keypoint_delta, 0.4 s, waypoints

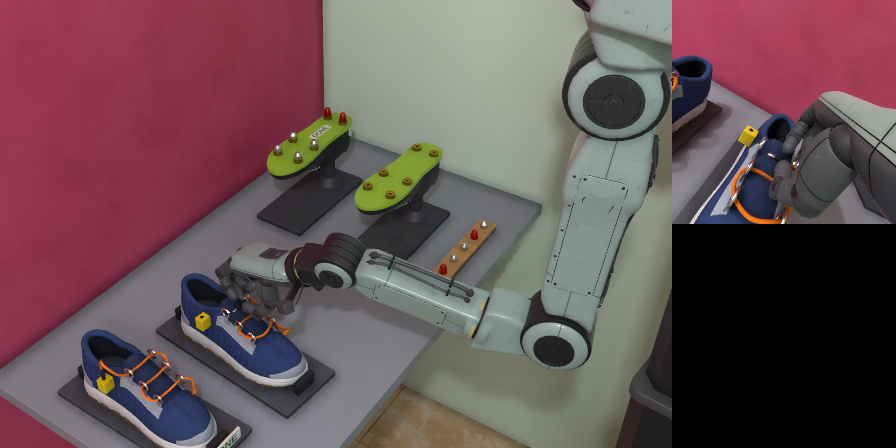R -175 1019 1104, -33 94 13, -73 -34 59, 3, tips 22 40 129, 24 73 130, 8 52 90, -14 48 80. Base. Camera 1928, 0 61 79, 100 1 0

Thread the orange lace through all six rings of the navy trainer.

R503500505499500501505503496t500501500i500497501m500500500r500500500 B500500500
